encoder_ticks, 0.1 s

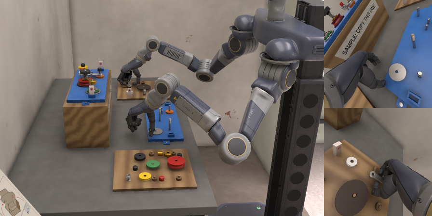R joints 57 53 -49 81 43 -78 -2, 574 -396 1, 0 0 -100, 100 0 0, 16, tips 18 25 106, 17 68 108, 6 44 75, -10 40 66, -21 39 60. L joints 38 51 -55 96 51 -84 -5, 534 131 22, 0 0 -100, -78 62 0, 59, tips 15 -10 125, 24 -84 126, 6 -83 125, -10 -41 66, -22 -39 60. Torso joints 490. Base. Camera 588 1461 693, -9 -91 -40, -100 9 2
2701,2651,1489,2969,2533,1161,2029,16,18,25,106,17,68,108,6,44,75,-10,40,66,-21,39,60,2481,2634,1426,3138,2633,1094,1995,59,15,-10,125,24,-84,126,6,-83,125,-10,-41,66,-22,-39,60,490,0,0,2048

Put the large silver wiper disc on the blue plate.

2701,2651,1488,2969,2533,1161,2029,16,17,25,106,17,68,107,6,44,74,-11,40,66,-21,39,59,2475,2636,1427,3158,2630,1080,2014,39,15,-20,125,24,-73,126,6,-71,125,-10,-41,65,-21,-39,60,490,0,0,2048
